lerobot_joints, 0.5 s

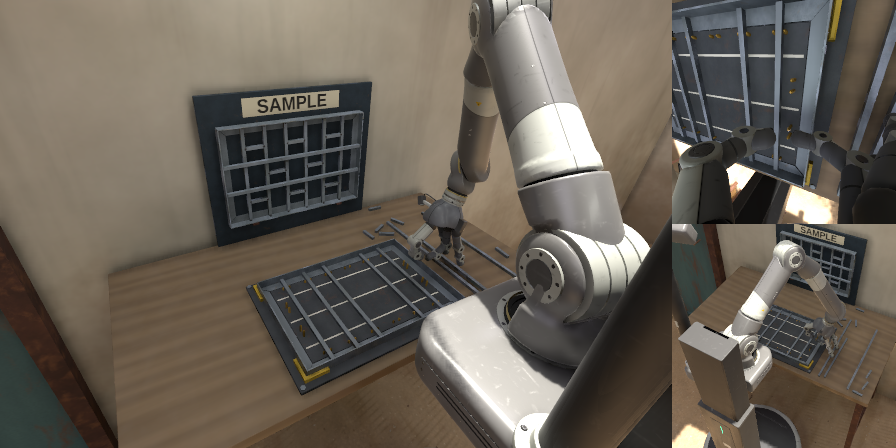R joints 13 41 -21 116 30 55 6, 470 -148 76, 0 35 -94, 2 -94 -35, 18, tips 0 -22 158, 30 124 157, 0 19 160, -30 125 157. Torso joints 808. Base. Camera -110 457 680, 74 -41 -53, -47 -88 3
{"j1.pos": 13.0, "j2.pos": 40.8, "j3.pos": -21.0, "j4.pos": 115.6, "j5.pos": 30.2, "j6.pos": 55.0, "j7.pos": 6.5, "grip.pos": 12, "thumb_x.pos": 0.0, "thumb_y.pos": -22.2, "thumb_z.pos": 158.0, "index_x.pos": 30.3, "index_y.pos": 124.3, "index_z.pos": 156.8, "middle_x.pos": 0.0, "middle_y.pos": 19.1, "middle_z.pos": 159.9, "ring_x.pos": -30.3, "ring_y.pos": 124.8, "ring_z.pos": 156.9, "t1.pos": 808.5, "forward.pos": 0.0, "left.pos": 0.0, "turn_left.pos": 0.0}

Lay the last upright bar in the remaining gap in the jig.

{"j1.pos": 13.8, "j2.pos": 42.8, "j3.pos": -20.0, "j4.pos": 115.1, "j5.pos": 31.9, "j6.pos": 54.0, "j7.pos": 5.8, "grip.pos": 12, "thumb_x.pos": 0.0, "thumb_y.pos": -22.4, "thumb_z.pos": 157.6, "index_x.pos": 30.3, "index_y.pos": 123.7, "index_z.pos": 157.4, "middle_x.pos": 0.0, "middle_y.pos": 19.2, "middle_z.pos": 159.8, "ring_x.pos": -30.3, "ring_y.pos": 124.8, "ring_z.pos": 157.1, "t1.pos": 808.5, "forward.pos": -0.1, "left.pos": 0.0, "turn_left.pos": 0.0}
